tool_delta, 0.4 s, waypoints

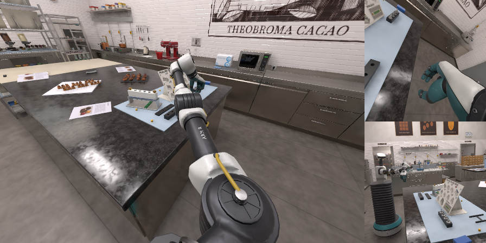R 96 312 771, 0 100 1, 76 -1 65, 28, tips 15 25 124, 23 69 125, 7 68 125, -10 40 67, -22 39 60. Base. Head -58 34. Camera 564, 2 58 81, 100 -3 0

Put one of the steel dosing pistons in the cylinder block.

R499503502500500500501t500500500i500500500m500500500r500500500l500500500 B497479504
